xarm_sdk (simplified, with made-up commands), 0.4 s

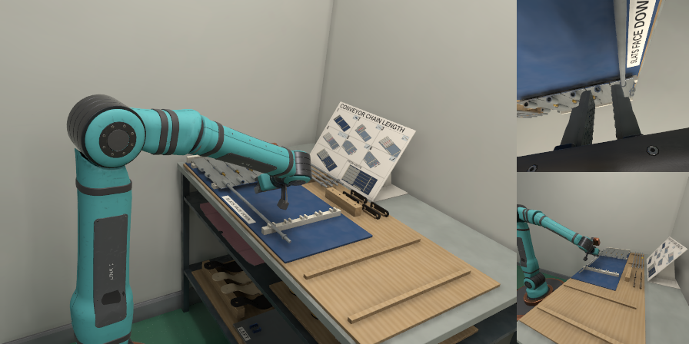R 473 438 102, -30 70 -65, -92 -39 0, 20. Camera 266 -774 705, 14 90 -40, 99 -13 7
arm.set_servo_cartesian([472.7, 438.4, 102.2, 179.8, 49.7, -67.2])
arm.set_gripper_position(154)

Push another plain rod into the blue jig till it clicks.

arm.set_servo_cartesian([542.0, 565.1, 103.8, 180.6, 49.9, -66.8])
arm.set_gripper_position(131)
